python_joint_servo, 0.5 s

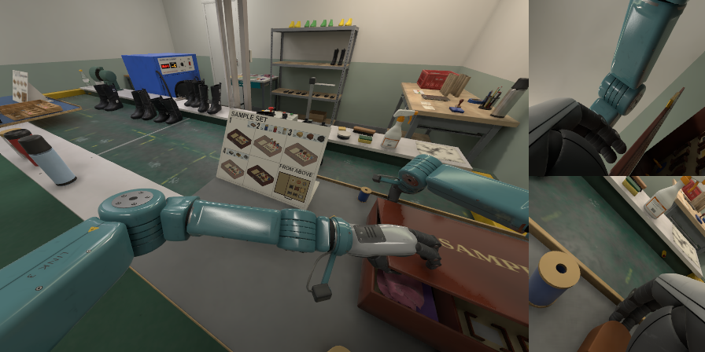R joints 83 55 -84 76 51 -69 64, 602 -451 24, -10 -2 -100, 80 -59 -7, 52, tips 15 14 124, 21 80 125, 4 81 125. L joints 83 2 -94 99 43 -4 32, 320 -268 166, -6 -73 -68, 6 68 -73, 36, tips 16 -22 124, 21 -73 125, 4 -73 125. Torso joints 291. Base. Head 0 37. Camera 161 0 489, 80 0 -60, 0 -100 0
right.servo_j([1.447, 0.954, -1.469, 1.321, 0.896, -1.197, 1.125])
right.gripper.move(0.052)
right.move_thumb(0.015, 0.014, 0.124)
right.move_index(0.021, 0.080, 0.125)
right.move_middle(0.004, 0.081, 0.125)
left.servo_j([1.451, 0.035, -1.640, 1.719, 0.747, -0.074, 0.557])
left.gripper.move(0.036)
left.move_thumb(0.016, -0.022, 0.124)
left.move_index(0.021, -0.073, 0.125)
left.move_middle(0.004, -0.073, 0.125)
torso.move(0.291)
base.move(0.000, 0.000, 0.000)
head.move(0.001, 0.649)

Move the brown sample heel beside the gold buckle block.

right.gripper.move(0.029)
right.move_thumb(0.016, 0.029, 0.122)
right.move_index(0.020, 0.069, 0.124)
right.move_middle(0.004, 0.075, 0.124)
left.servo_j([1.454, 0.034, -1.641, 1.720, 0.749, -0.077, 0.559])
left.gripper.move(0.035)
left.move_thumb(0.015, -0.023, 0.124)
base.move(0.000, 0.000, 0.001)
head.move(0.003, 0.648)
